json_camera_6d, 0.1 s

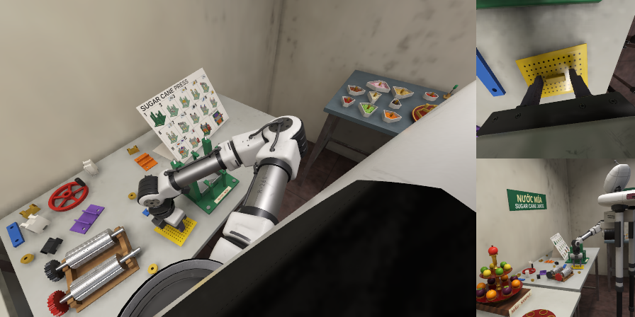R -223 234 645, 1 66 75, 89 34 -30, 51. Base. Head -34 49. Camera 660, 0 -66 -75
{"arm": {"position": [-0.223, 0.234, 0.645], "rotation": [0.455, -0.671, 0.586, 0.891, 0.337, -0.305], "gripper": 0.051}, "base": [0.000, 0.000, 0.000], "head": [-0.601, 0.850]}

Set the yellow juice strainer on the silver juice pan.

{"arm": {"position": [-0.223, 0.234, 0.645], "rotation": [0.455, -0.671, 0.586, 0.890, 0.337, -0.306], "gripper": 0.011}, "base": [0.000, 0.000, 0.000], "head": [-0.598, 0.849]}
